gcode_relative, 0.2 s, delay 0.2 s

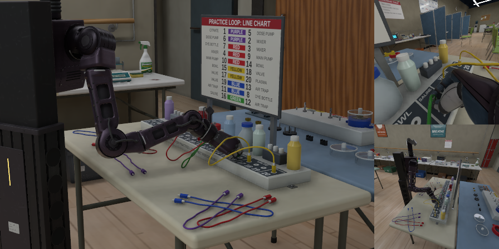R 332 -525 59, 70 -13 -70, -21 -98 -3, 1, tips 7 27 104, 15 43 104, 5 38 53, -8 36 47, -18 35 43. Base. Camera -1146 -1191 526, 84 49 -22, 50 -86 0

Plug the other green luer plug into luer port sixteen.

G91 G1 X-0.2 Y-0.3 Z7.4 A0.0 B0.0 C0.0 S0.0
M100 (thumb) -6.5 -25.0 9.4
M100 (index) -3.3 18.2 9.3
